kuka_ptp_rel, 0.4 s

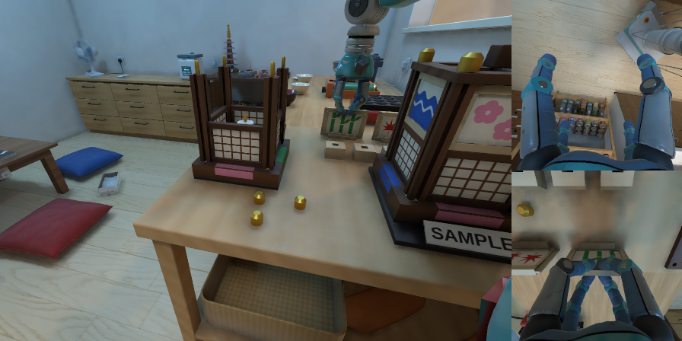R joints 68 90 -86 76 106 -70 7, 433 -609 73, 0 0 -100, 99 -17 0, 11, tips 0 -12 122, 12 0 122, 0 13 122, -13 0 122. L joints 111 102 -81 115 -62 103 -51, 338 407 332, 0 0 -100, 0 -100 0, 126, tips 0 73 123, 73 0 123, 0 -73 123, -73 0 123. Torso joints 392. Base. Head -41 30. Camera 146 -59 229, 66 -57 -50, -65 -76 0

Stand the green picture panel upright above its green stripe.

R: PTP_REL {A1 0.23, A2 0.05, A3 0.14, A4 -0.08, A5 -0.01, A6 -0.39, A7 -0.02}
R: GRIP(0.2)
R: SET_index({index_x -1.3, index_y 0.0, index_z -0.8})
R: SET_ring({ring_x 1.1, ring_y 0.0, ring_z -0.9})
